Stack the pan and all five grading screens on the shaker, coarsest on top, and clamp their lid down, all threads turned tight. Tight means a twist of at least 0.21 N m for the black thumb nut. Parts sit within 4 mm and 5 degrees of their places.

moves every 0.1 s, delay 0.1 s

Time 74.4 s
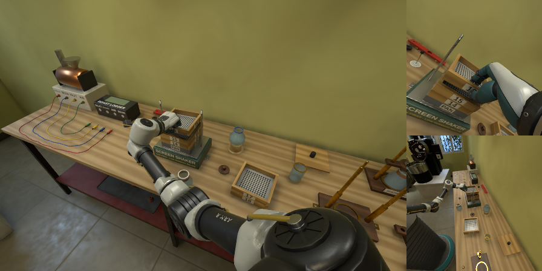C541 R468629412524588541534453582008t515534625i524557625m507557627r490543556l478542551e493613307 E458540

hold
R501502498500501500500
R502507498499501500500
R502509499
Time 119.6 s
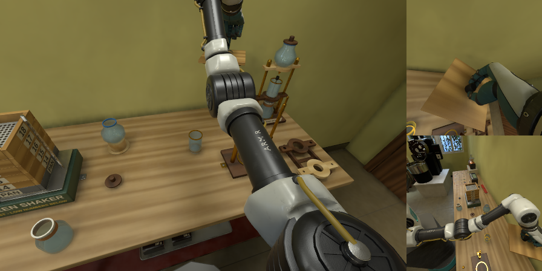C544 R524557425504600494523505597015t515530625i525562626m507560625r490542556l478542551e517554339 E458540

R501494497500500500500
hold
R500498497
hold
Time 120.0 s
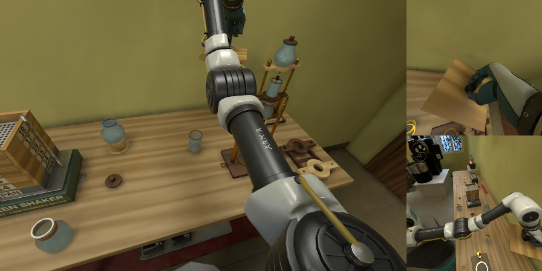C544 R524555424504600494523505597015t515530625i525562626m507560625r490542556l478542551e517552339 E458540

hold
hold
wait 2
R500498497
hold
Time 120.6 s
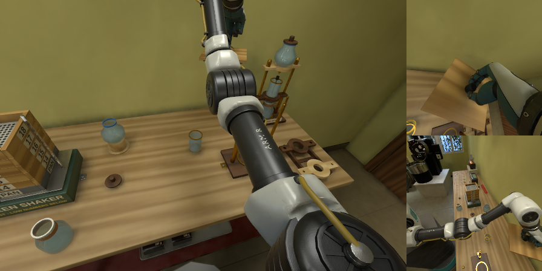C544 R524555424504600494523505597015t515530625i525562626m507560625r490542556l478542551e517552339 E458540

Rt503517495m499494497r500501500
hold
hold
B500502502
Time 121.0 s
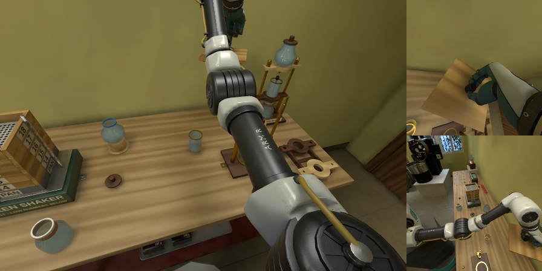C544 R524556424504600494523505597015t515530625i524562626m506559625r490543556l478542551e517553339 E458540

B501509507
B502520514
B502530522
B502540530
